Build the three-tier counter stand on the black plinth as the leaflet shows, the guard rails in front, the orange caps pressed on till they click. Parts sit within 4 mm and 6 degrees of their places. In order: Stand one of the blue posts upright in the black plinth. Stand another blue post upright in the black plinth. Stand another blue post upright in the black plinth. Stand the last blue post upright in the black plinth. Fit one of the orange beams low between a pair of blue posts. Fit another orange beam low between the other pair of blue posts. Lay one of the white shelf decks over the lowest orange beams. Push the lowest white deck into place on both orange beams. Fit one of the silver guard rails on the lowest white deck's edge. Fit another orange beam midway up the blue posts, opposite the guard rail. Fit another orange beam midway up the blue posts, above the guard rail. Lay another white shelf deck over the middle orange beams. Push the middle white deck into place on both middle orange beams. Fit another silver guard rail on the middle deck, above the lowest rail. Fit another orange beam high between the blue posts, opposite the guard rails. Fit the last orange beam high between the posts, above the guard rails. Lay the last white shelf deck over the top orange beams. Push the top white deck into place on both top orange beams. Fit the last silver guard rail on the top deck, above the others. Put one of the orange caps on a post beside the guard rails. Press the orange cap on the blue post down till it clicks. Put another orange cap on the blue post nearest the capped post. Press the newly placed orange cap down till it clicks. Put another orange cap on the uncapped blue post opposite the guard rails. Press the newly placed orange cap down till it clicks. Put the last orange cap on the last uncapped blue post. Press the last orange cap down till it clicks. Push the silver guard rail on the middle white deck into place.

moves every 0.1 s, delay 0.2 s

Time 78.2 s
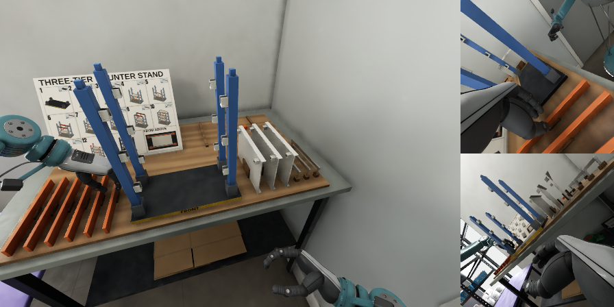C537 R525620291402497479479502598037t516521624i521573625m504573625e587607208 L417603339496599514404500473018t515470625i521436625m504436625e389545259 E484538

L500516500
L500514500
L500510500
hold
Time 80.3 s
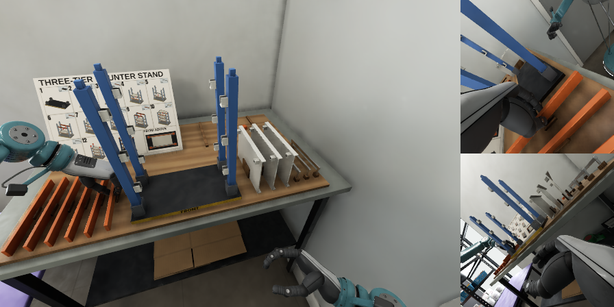C537 R525620291402497479479502598037t516521624i521573625m504573625e587607208 L417605339496599514404500472002t518460622i523443623m505443622e388547259 E484538

L510478461492481496500e475478463
L515477452490478495500e476477459
L521476451487477495500
L526475453485477494500
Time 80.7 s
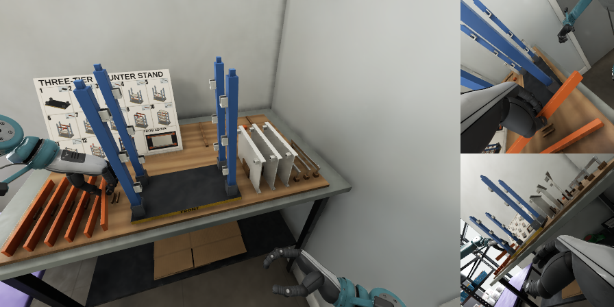C537 R525620291402497479479502598037t516521624i521573625m504573625e587607208 L419596329497600506411501455002t518460622i523443623m505443622e381539249 E484538

L533474458482478495500
L540474465482479496500e505473495
L548476476485481499500
L554479486490483503500
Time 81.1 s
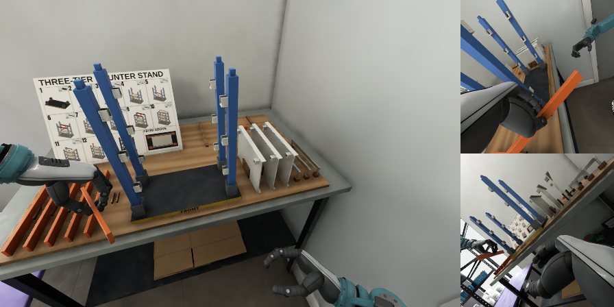C537 R525620291402497479479502598037t516521624i521573625m504573625e587607208 L430585308506599486430494429002t518460622i523443623m505443622e376530237 E484538

L558483499499484507500
L560486509507485509500e545453531
L559491518513486510500
L555496524516487510500
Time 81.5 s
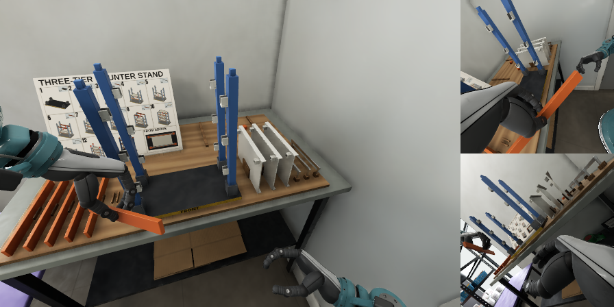C537 R525620291402498479479502598037t516521624i521573625m504573625e588607208 L452576302507597476451482415002t518460622i523443623m505443622e385515243 E484538

L547501528517488509500
L536502529517489507500
L518502526513492504500
L502501524507494502500e510509513
